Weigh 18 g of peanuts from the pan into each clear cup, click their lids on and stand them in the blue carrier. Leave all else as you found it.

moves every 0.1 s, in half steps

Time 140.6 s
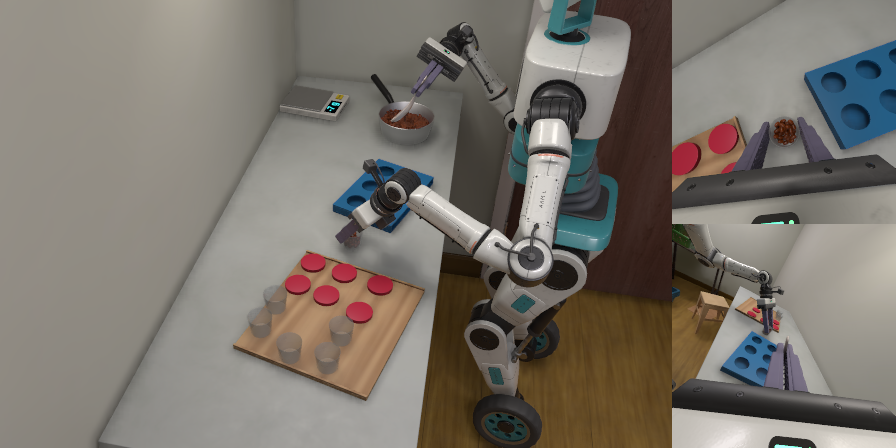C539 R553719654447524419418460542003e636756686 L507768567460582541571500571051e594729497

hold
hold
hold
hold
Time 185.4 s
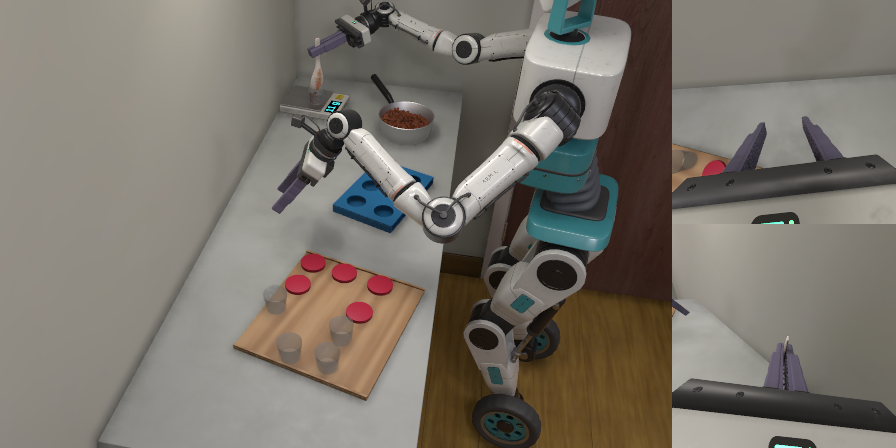C539 R481723721416526453451501587003e596712706 L465749574443582507511500599067e554722522

R509478487510500505500
R521464473515498508500
R541458461518496511500e511558459
R571472450516490512500
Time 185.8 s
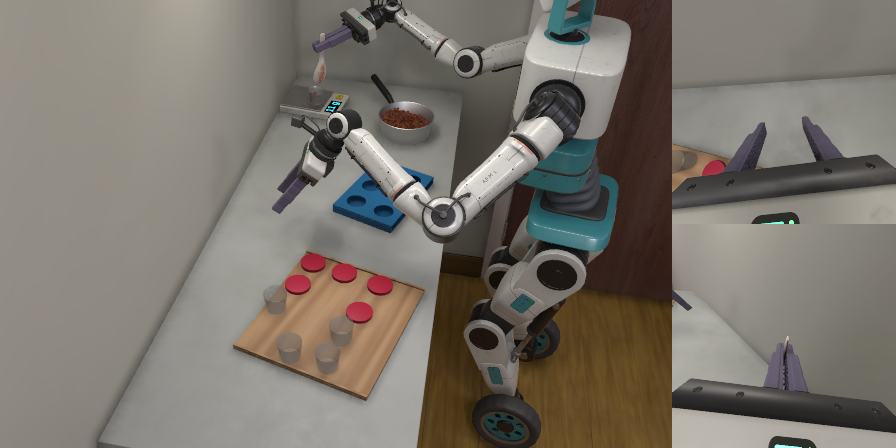C539 R486716715415526455451488586003e598721699 L465749574443582507511500599067e554722522

R598490442512486511500
R610502441509482510500
R614506440507480508500e547566469
R614508440506480507500e547556469
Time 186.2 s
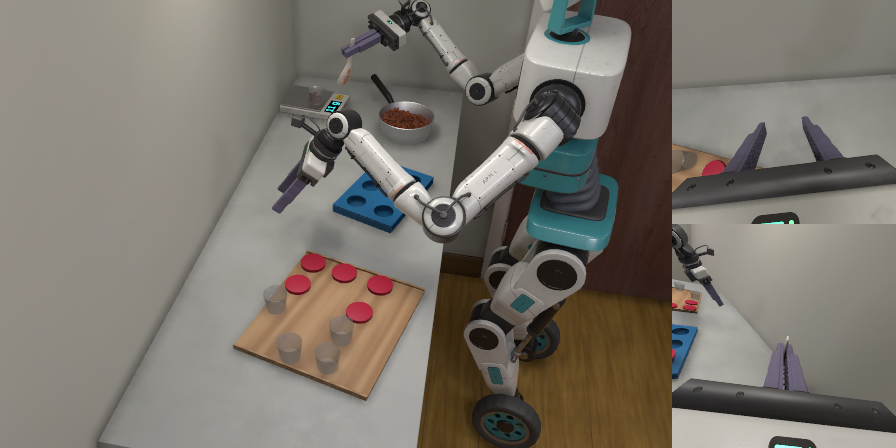C539 R509715703418524448444478580003e608738691 L465749574443582507511500599067e554722522

R614508442508480506500e550550473
R613506446509480508500e566548491
R613508444509480508500e584550511
R615510444508480506500e598546521
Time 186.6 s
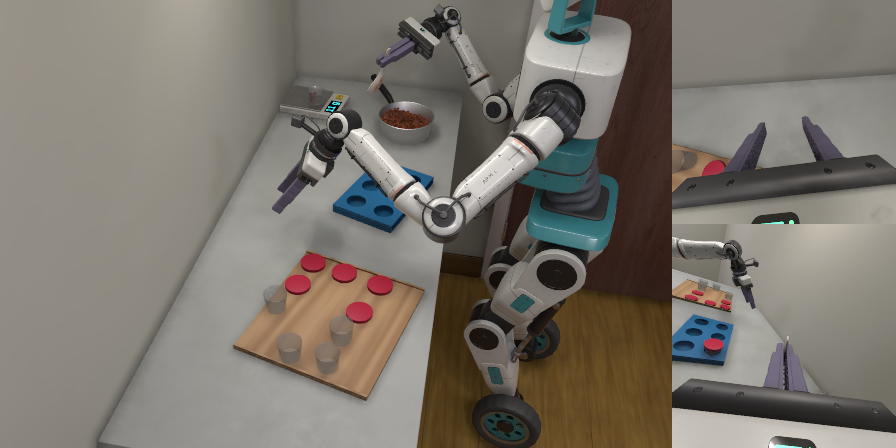C539 R533717691423524440436469570003e623750688 L465749574443582507511500599067e554722522

R615508445506482507500e601538518
R615508445507480508500e608528519
R608512448506480507500e596522509
R567526464500484500500
